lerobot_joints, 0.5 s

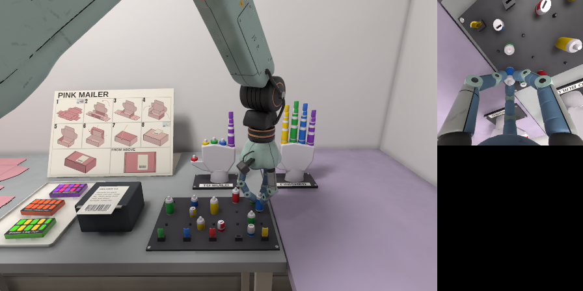R joints 8 37 96 2 38 -68, 504 -74 53, 0 0 -100, 52 85 0, 14, tips 0 -15 146, 12 7 146, -15 8 146. Torso joints 258. Base. Camera -16 -276 400, 80 48 -36, 51 -86 -3
{"j1.pos": 7.8, "j2.pos": 37.4, "j3.pos": 96.1, "j4.pos": 1.7, "j5.pos": 37.6, "j6.pos": -67.7, "grip.pos": 10, "thumb_x.pos": 0.0, "thumb_y.pos": -14.8, "thumb_z.pos": 145.7, "index_x.pos": 12.1, "index_y.pos": 6.6, "index_z.pos": 146.2, "middle_x.pos": -14.7, "middle_y.pos": 7.9, "middle_z.pos": 146.0, "t1.pos": 258.1, "forward.pos": 0.0, "left.pos": 0.0, "turn_left.pos": 0.0}

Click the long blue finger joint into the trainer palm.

{"j1.pos": 3.3, "j2.pos": 30.2, "j3.pos": 92.3, "j4.pos": 0.5, "j5.pos": 48.6, "j6.pos": -62.1, "grip.pos": 0, "thumb_x.pos": 0.0, "thumb_y.pos": -8.2, "thumb_z.pos": 142.5, "index_x.pos": 1.4, "index_y.pos": 0.7, "index_z.pos": 140.7, "middle_x.pos": -4.2, "middle_y.pos": 2.5, "middle_z.pos": 140.6, "t1.pos": 258.2, "forward.pos": -0.2, "left.pos": 0.0, "turn_left.pos": 0.0}
